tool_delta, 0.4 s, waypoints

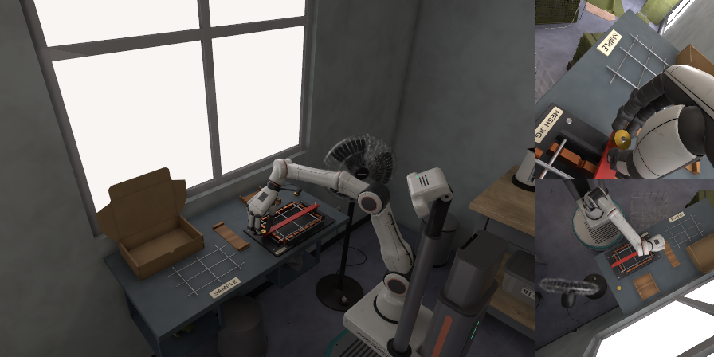R -21 1032 1283, 0 100 0, -75 0 -66, 24, tips 22 44 177, 33 89 178, 9 91 179, -14 57 94, -30 55 85. Base. Camera 1101, 0 51 86, 100 0 0

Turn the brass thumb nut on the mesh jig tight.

R500498502500500500479t503531487i498487494m499484492r500500495l501501496
